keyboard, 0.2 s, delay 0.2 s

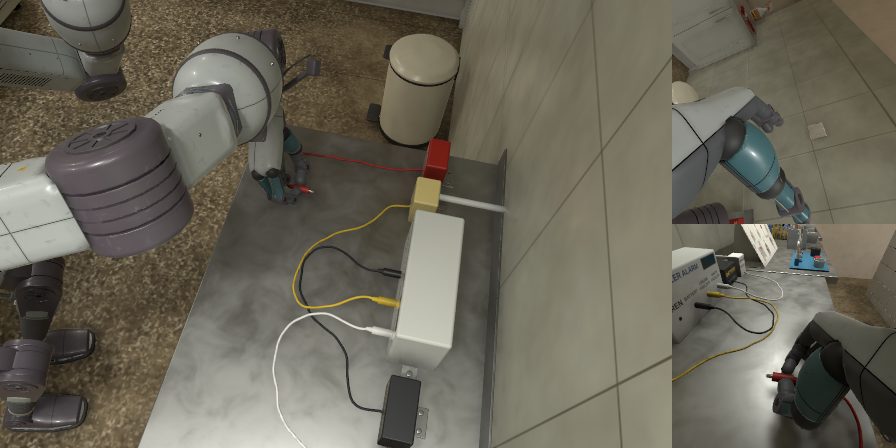R -36 807 558, 44 88 -17, -36 0 -93, 0, tips 24 42 133, 27 69 135, 9 54 88. L -139 436 798, 93 -17 -32, -35 -19 -92, 119, tips 21 13 152, 30 -130 154, 6 -130 154. Camera 823, 4 85 52, 100 -4 0

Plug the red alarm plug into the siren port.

R> d22 r7 s24 k1 q1 middle 0 0 -1
